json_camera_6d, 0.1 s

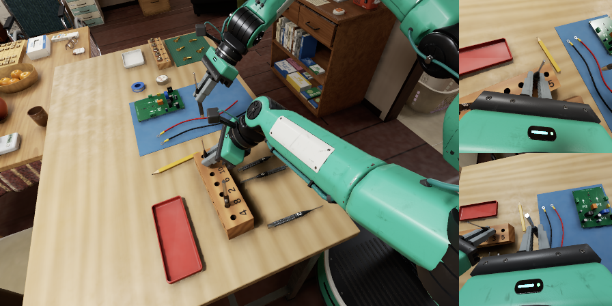R -83 -159 692, -59 70 40, -40 -69 61, 11. L -55 15 642, -64 41 65, 15 -76 63, 11. Camera 583, -8 -64 -77
{"right": {"position": [-0.083, -0.159, 0.692], "rotation": [-0.699, -0.203, -0.686, -0.398, -0.687, 0.608], "gripper": 0.011}, "left": {"position": [-0.055, 0.015, 0.642], "rotation": [-0.753, -0.498, -0.430, 0.147, -0.764, 0.628], "gripper": 0.011}}

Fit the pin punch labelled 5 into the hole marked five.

{"right": {"position": [-0.083, -0.159, 0.692], "rotation": [-0.699, -0.203, -0.686, -0.398, -0.686, 0.609], "gripper": 0.000}, "left": {"position": [-0.055, 0.016, 0.642], "rotation": [-0.754, -0.498, -0.429, 0.147, -0.764, 0.628], "gripper": 0.021}}
